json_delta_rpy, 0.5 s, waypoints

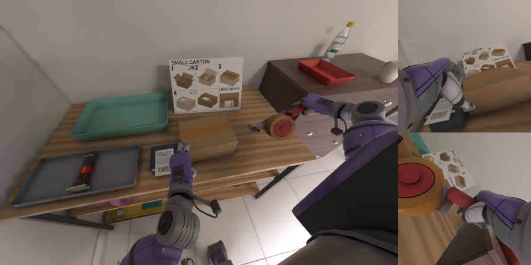R 417 -631 156, 51 -20 -84, 84 32 43, 0, tips 38 68 104, 19 40 84, 4 35 71, -9 32 68. L 370 -90 146, 53 -39 -75, -82 0 -58, 72, tips 15 -3 125, 24 -91 125, 6 -90 125, -10 -40 66. Base. Head -22 50. Camera 143 -29 566, 60 -24 -77, -37 -93 0

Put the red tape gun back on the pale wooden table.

{"right": {"position": {"x": -62.5, "y": 10.6, "z": -66.9}, "rotation": {"roll": 12.3, "pitch": 27.1, "yaw": -7.0}, "thumb": {"thumb_x": -0.3, "thumb_y": 3.0, "thumb_z": -2.0}, "index": {"index_x": 0.0, "index_y": -0.3, "index_z": -1.5}, "middle": {"middle_x": -0.4, "middle_y": -0.6, "middle_z": -1.7}, "ring": {"ring_x": 0.1, "ring_y": -1.1, "ring_z": -3.3}}, "left": {"position": {"x": -15.2, "y": 84.3, "z": 14.5}, "rotation": {"roll": 15.1, "pitch": -6.0, "yaw": 17.6}, "thumb": {"thumb_x": 0.0, "thumb_y": 0.1, "thumb_z": 0.0}, "index": {"index_x": 0.0, "index_y": -0.1, "index_z": 0.0}, "middle": {"middle_x": 0.2, "middle_y": -0.1, "middle_z": 0.0}, "ring": {"ring_x": 0.0, "ring_y": 0.0, "ring_z": 0.5}}, "base": {"forward": 0.0, "left": 0.2, "turn_left": 0.0}}
